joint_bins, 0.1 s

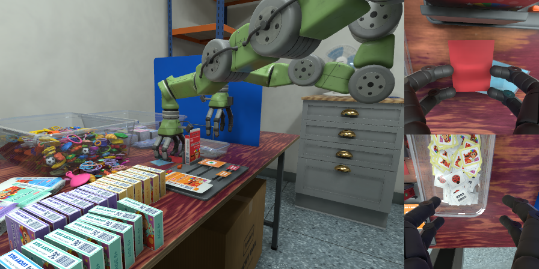R joints 3 -5 97 10 134 128 -139, 541 -220 91, 0 0 -100, 1 -100 0, 93, tips 18 -55 147, 18 55 147, -18 55 147, -18 -55 147. L joints -24 65 -2 20 30 -100 -34, 647 -47 0, 0 2 -100, -3 100 2, 48, tips 18 32 132, 18 -32 131, -18 -31 131, -18 32 131. Torso joints 555. Base. Camera 98 622 269, 52 -83 -20, -85 -53 1

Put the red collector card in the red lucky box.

128 128 128 128 128 128 128 190 128 128 128 128 128 128 128 128 128 128 128 128 128 125 132 129 129 125 129 67 128 128 128 128 128 128 128 128 128 128 128 128 128 128 128 128
